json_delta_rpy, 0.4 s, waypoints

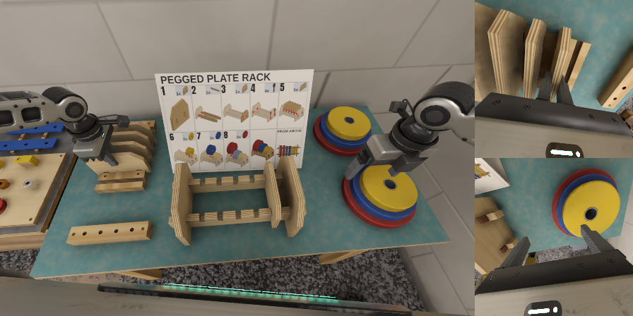R 383 -301 158, 0 0 -100, 15 -99 0, 100. L 421 389 85, 0 0 -100, -99 -15 0, 12. Base. Head 4 56. Camera 111 5 592, 56 4 -83, 7 -100 0

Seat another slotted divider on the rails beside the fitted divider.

{"right": {"rotation": {"roll": 0.0, "pitch": 0.1, "yaw": 0.0}}, "left": {"position": {"x": -2.1, "y": -12.3, "z": 59.8}, "rotation": {"roll": 0.0, "pitch": -0.1, "yaw": 0.0}, "grip": 0.00}, "base": {"forward": -0.5, "left": -0.1, "turn_left": 0.0}, "head": {"pan": 0.0, "tilt": -0.1}}
